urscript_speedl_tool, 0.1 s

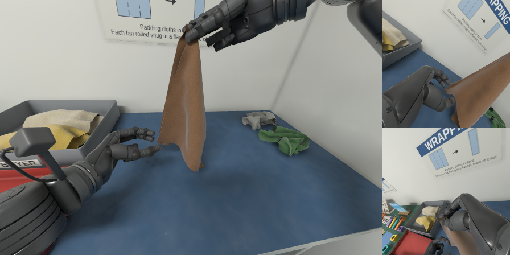R 0 -5 308, -87 47 -16, -18 0 98, 0, tips 13 38 125, 24 47 125, 6 50 126, -10 43 56, -22 41 51. L -83 222 260, 82 23 52, 53 0 -85, 33, tips 15 -22 124, 24 -71 125, 7 -70 125, -10 -40 66, -22 -40 59. Base. Head -10 12. Camera 1130, 4 55 83, 100 -7 0

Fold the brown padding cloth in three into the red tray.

speedl(in_tool([-0.002, 0.001, -0.003, 0.00, 0.00, 0.00]), a=5) # right
rq_move(255) # right
set_thumb([0.000, 0.000, 0.000]) # right
set_index([0.000, 0.000, 0.000]) # right
set_middle([0.000, 0.000, 0.000]) # right
set_ring([0.000, 0.000, 0.000]) # right
set_little([0.000, 0.000, 0.000]) # right
speedl(in_tool([0.006, 0.018, 0.033, 0.00, 0.00, 0.00]), a=5) # left
rq_move(187) # left
set_thumb([0.000, 0.075, 0.020]) # left
set_index([0.010, -0.025, 0.010]) # left
set_middle([0.010, -0.024, 0.020]) # left
set_ring([0.000, 0.000, 0.020]) # left
set_little([0.000, 0.000, 0.000]) # left
set_base([0.000, 0.000, 0.00])
set_head([0.00, 0.00])
